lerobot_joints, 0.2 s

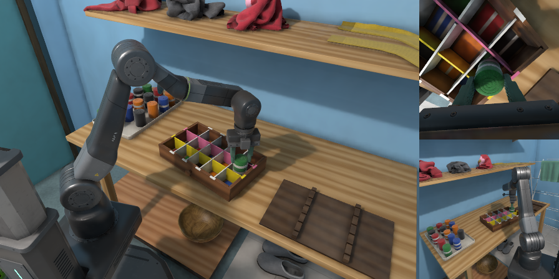R joints 52 38 72 0 71 -72, 343 -472 104, 0 0 -100, 34 -94 0, 51. Torso joints 322. Base. Camera -441 -540 768, 78 19 -60, 24 -97 1
{"j1.pos": 52.2, "j2.pos": 37.8, "j3.pos": 71.8, "j4.pos": -0.1, "j5.pos": 70.7, "j6.pos": -72.1, "grip.pos": 46, "t1.pos": 322.2, "forward.pos": 0.0, "left.pos": 0.0, "turn_left.pos": 0.0}

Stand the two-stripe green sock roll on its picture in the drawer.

{"j1.pos": 52.2, "j2.pos": 38.9, "j3.pos": 73.3, "j4.pos": -0.1, "j5.pos": 67.8, "j6.pos": -72.1, "grip.pos": 32, "t1.pos": 322.3, "forward.pos": 0.0, "left.pos": -0.1, "turn_left.pos": 0.0}
